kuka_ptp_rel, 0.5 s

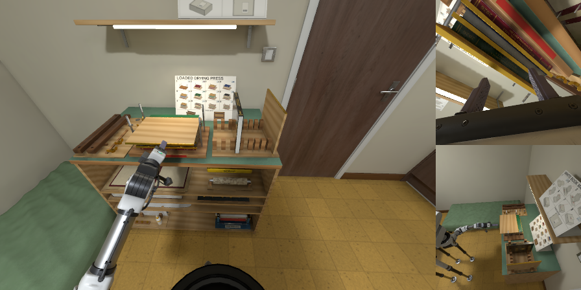R joints -103 54 81 130 -33 -48 -79, 743 248 128, 97 10 -23, -24 61 -75, 70. Torso joints 608. Base. Head 0 39. Camera 256 0 551, 78 0 -63, 0 -100 0

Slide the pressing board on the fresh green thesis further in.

PTP_REL {A1 2.99, A2 25.40, A3 2.90, A4 -7.07, A5 -25.26, A6 2.74, A7 27.66}
SET_torso({t1 0.9})
